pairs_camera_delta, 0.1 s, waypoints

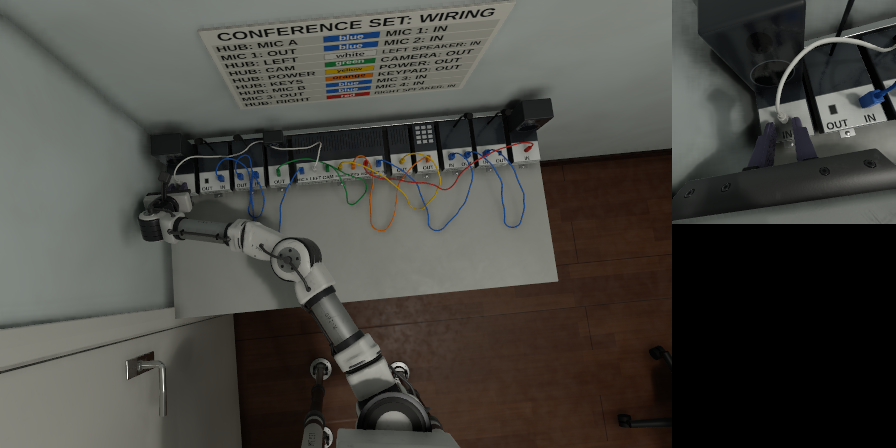R -435 -100 1286, -5 -46 89, 100 -10 1, 23. Base. Camera 1319, 0 -13 -99

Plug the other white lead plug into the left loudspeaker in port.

position x=+2 y=+10 z=-28 rotation rx=+0.8 ry=+0.0 rz=+0.0 | base forward=+0 left=+1 turn_left=+0.0
